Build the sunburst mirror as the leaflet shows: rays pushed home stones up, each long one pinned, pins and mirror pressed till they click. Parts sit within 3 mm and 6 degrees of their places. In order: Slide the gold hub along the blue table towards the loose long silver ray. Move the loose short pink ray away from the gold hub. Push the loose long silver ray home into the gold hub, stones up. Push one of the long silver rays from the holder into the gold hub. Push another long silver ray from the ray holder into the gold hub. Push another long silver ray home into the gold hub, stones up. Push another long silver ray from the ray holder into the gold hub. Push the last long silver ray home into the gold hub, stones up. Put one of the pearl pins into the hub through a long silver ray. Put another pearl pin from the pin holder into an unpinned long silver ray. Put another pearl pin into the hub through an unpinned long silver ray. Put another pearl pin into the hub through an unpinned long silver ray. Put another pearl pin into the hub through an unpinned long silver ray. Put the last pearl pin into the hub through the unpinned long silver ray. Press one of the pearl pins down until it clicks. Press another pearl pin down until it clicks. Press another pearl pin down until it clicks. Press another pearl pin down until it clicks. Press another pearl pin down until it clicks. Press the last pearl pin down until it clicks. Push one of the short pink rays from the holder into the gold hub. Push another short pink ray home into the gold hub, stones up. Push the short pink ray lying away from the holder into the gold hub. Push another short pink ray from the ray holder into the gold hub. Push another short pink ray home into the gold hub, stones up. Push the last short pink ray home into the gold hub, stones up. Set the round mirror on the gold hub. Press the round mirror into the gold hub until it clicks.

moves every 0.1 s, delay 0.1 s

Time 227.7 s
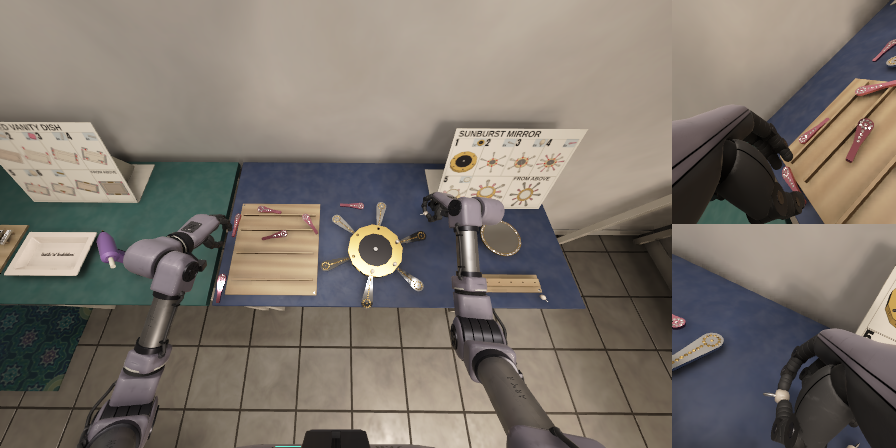C566 R581682347476597492490506599001t515534608i522556610m505545563r488543556l472540551e580642248 L414663317503599514475514404034t515478625i523428625m505429625r489460566l473462559e400640209 E500566

R474499495510467485500
R474500494512467486500
R475500494514467488500i499492495
R475499494516466490500t502509496i499491494
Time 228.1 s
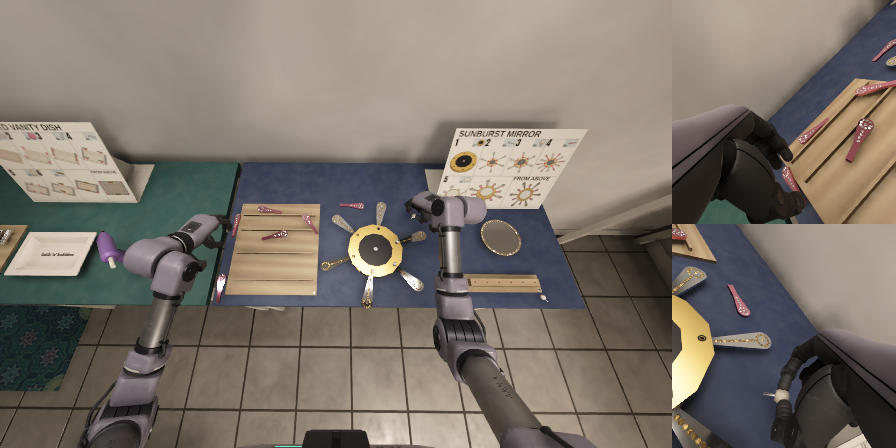C566 R571681345503600502444500583001t515534608i522556610m505545563r488543556l472540551e571644247 L414663317503599514475514404034t515478625i523428625m505429625r489460566l473462559e400640209 E500566

R477500493516466492500t503511495i499489493
R477500493518466494500t503513494i499488493
R477501493519467496500t504514493i499487491
R479501493519467499500t504515492i499486490
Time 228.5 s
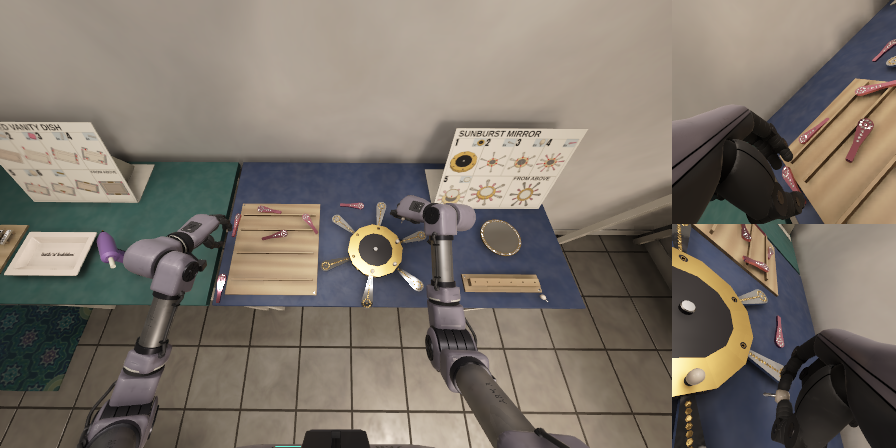C566 R560681343508595531410493543001t514535608i522556610m505545563r488543556l472540551e568647242 L414663317503599514475514404034t515478625i523428625m505429625r489460566l473462559e400640209 E500566

R480501494518466501500
R480501495518466504500
R480501495518466506500
R482501495517467508500
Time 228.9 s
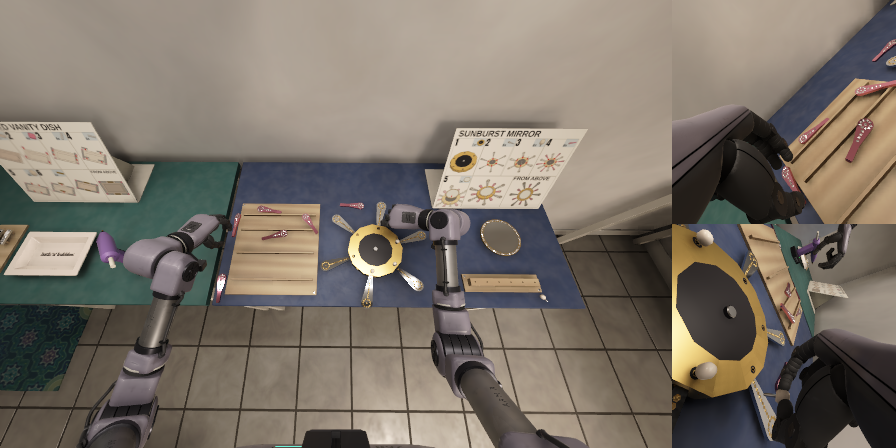C566 R549681341485582555401488491001t514535608i522556609m505545563r488543556l472540551e572647240 L414663317503599514475514404034t515478625i523428625m505429625r489460566l473462559e400640209 E500566

R484500497515469510500
R488500499510476509500
R492500500506484506500
R496501499503492503500t504512495i499488493
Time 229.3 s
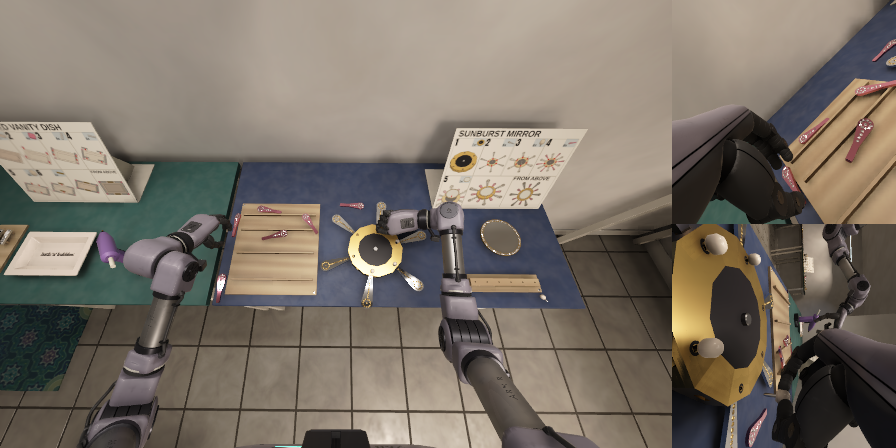C566 R541680339450565557417483447001t514535608i522556609m505545563r488543556l472540551e575643248 L414663317503599514475514404034t515478625i523428625m505429625r489460566l473462559e400640209 E500566

Rt504507497i500492496m500500499
R500500500t504506498i500493496
hold
R500500500t503507497
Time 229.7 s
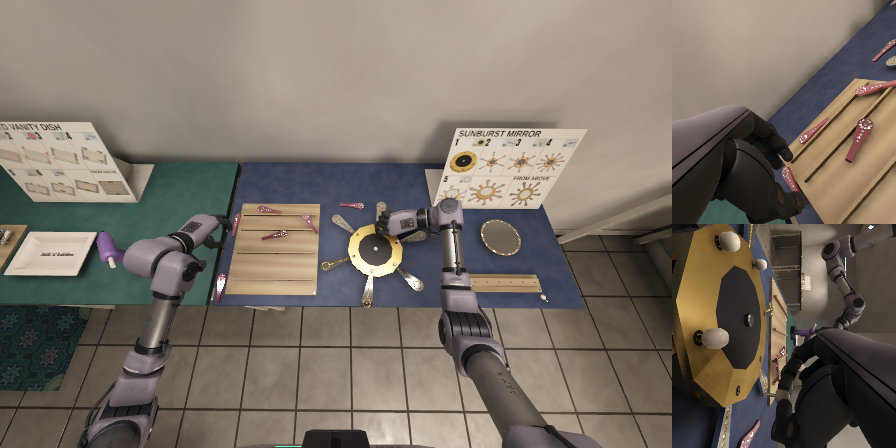C566 R540681339444562555422483440001t515534608i522556610m505545562r488543556l472540551e575642251 L414663317503599514475514404034t515478625i523428625m505429625r489460566l473462559e400640209 E500566

hold
hold
hold
R500501500
hold
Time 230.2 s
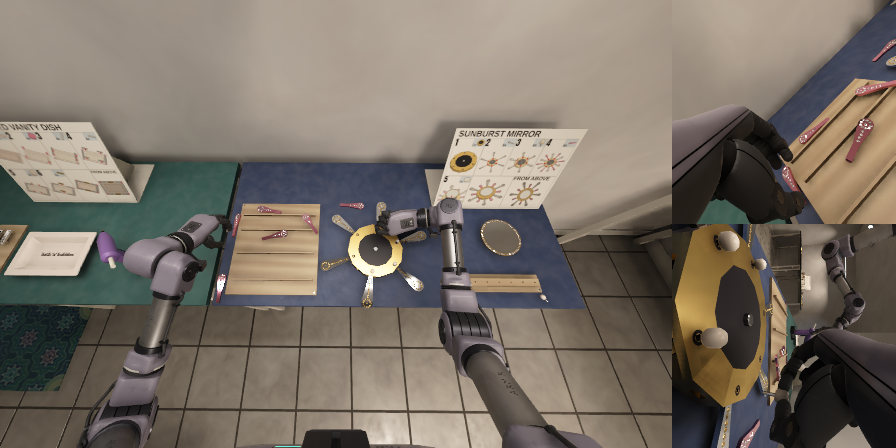C566 R540681339445562555421483441002t516534608i522556610m505545562r488543556l472540551e575642251 L414663317503599514475514404034t515478625i523428625m505429625r489460566l473462559e400640209 E500566

hold
hold
R500506499502498498500
R499512499504496496500
R498514499505495496500
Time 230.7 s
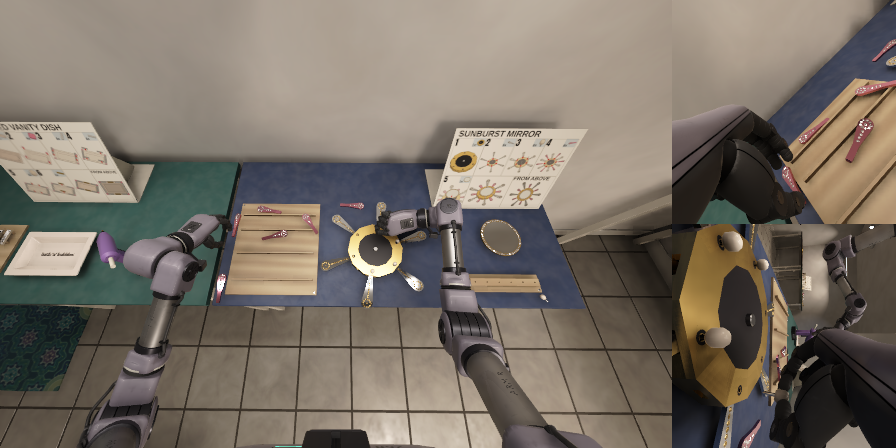C566 R540682339445562555422484439002t516534608i522556610m505545562r488543556l472540551e575642251 L414663317503599514475514404034t515478625i523428625m505429625r489460566l473462559e400640209 E500566

R499513499504495497500
R500508499502497498500
hold
hold
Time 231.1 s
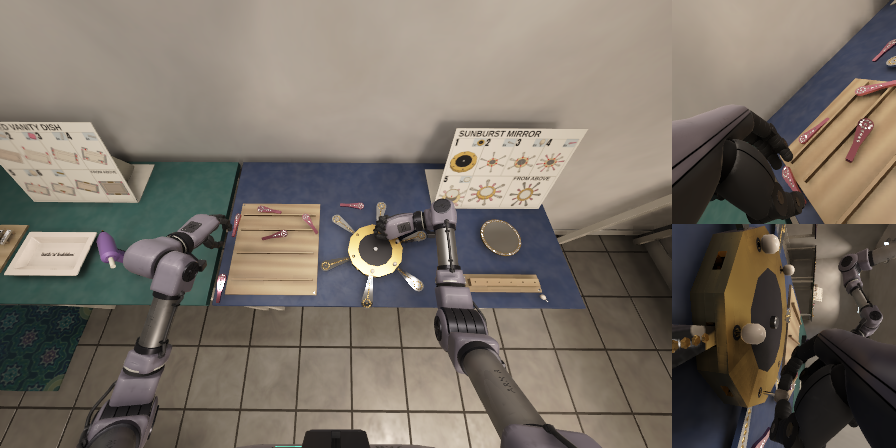C566 R539687338444561555426491434002t516534608i522556610m505545562r488543556l472540551e573641252 L414663317503599514475514404034t515478625i523428625m505429625r489460566l473462559e400640209 E500566

hold
hold
hold
R500499501
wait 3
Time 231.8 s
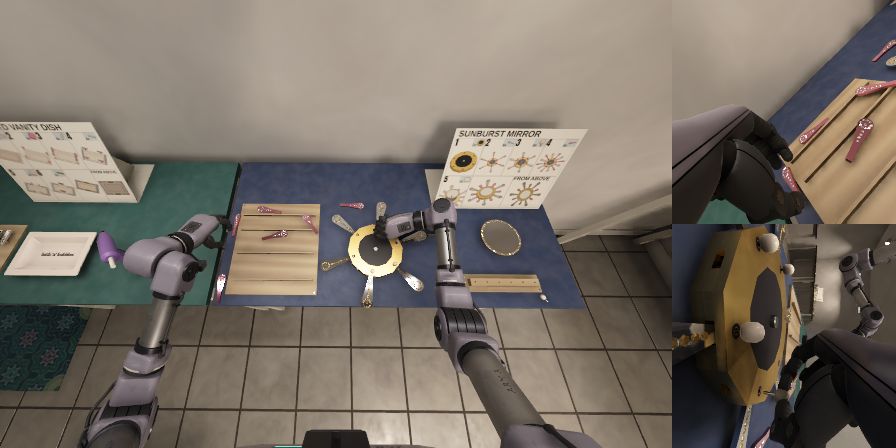C566 R539687339444562555426492434002t516534608i522556610m505545562r488543556l472540551e572641253 L414663317503599514475514404034t515478625i523428625m505429625r489460566l473462559e400640209 E500566

R500501499
R500503499
hold
hold
hold
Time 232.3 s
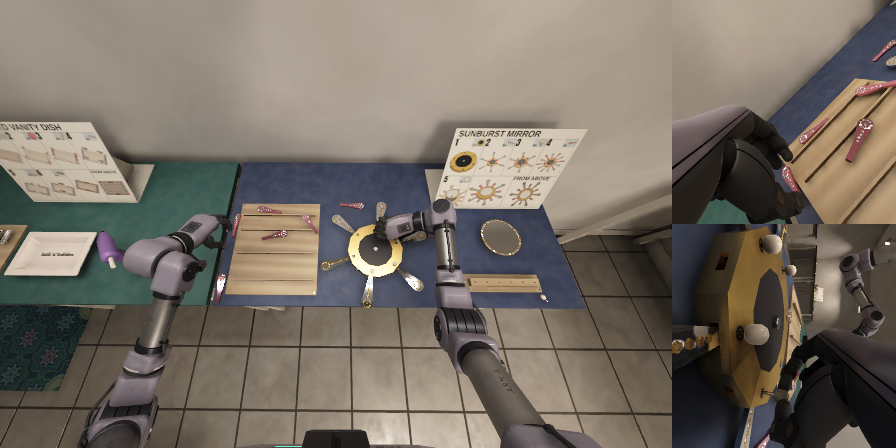C566 R539688338444562555426492434002t516534608i522556610m505545562r488543556l472540551e572641253 L414663317503599514475514404034t515478625i523428625m505429625r489460566l473462559e400640209 E500566

R499499500
R499499500501500500500
hold
hold
